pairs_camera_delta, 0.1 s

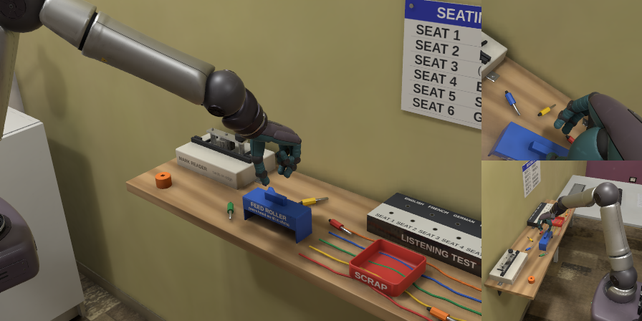R 66 26 1235, 9 89 45, 77 -35 54, 33, tips 15 23 124, 24 71 125, 7 71 125, -10 40 66, -21 39 59. Base. Camera 701, -8 -89 -45

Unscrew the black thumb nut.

position x=-10 y=-31 z=+17 rotation rx=+2.4 ry=+11.3 rz=+1.4 grip=-1 thumb thumb_x=+0 thumb_y=+0 thumb_z=+0 index index_x=+0 index_y=+1 index_z=+0 middle middle_x=+0 middle_y=+0 middle_z=+0 ring ring_x=+0 ring_y=+0 ring_z=+0 little little_x=+0 little_y=+0 little_z=+0 | base forward=+0 left=+0 turn_left=+0.0
